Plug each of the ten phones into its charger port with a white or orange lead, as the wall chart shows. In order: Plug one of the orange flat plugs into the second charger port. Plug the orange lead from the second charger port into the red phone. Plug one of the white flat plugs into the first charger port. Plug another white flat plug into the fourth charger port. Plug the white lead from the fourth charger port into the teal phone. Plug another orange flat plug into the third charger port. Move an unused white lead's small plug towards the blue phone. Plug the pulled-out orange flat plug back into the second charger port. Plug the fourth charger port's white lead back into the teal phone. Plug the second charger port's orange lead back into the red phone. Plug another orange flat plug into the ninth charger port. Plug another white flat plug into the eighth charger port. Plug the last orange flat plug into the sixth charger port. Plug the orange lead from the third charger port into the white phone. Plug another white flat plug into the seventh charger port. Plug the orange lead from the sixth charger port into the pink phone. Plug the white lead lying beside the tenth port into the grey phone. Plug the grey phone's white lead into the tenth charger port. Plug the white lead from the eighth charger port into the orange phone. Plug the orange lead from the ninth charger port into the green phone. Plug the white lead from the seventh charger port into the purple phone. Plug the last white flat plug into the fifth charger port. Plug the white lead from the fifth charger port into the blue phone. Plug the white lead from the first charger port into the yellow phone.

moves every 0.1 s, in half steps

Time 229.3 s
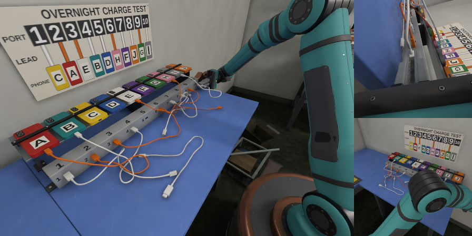C536 R531595448426501433499400500007

R488496508
R490498508
R488498508
R488498508
R488498510
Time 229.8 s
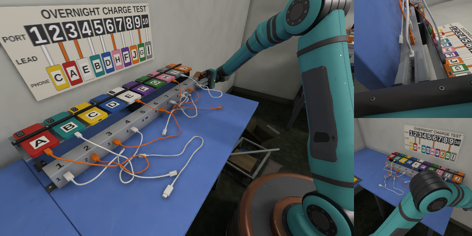C536 R529595449426500432499400500007

R488498508
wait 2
R498498502500502500510
R498498500500502500508
R500498500
R502498500
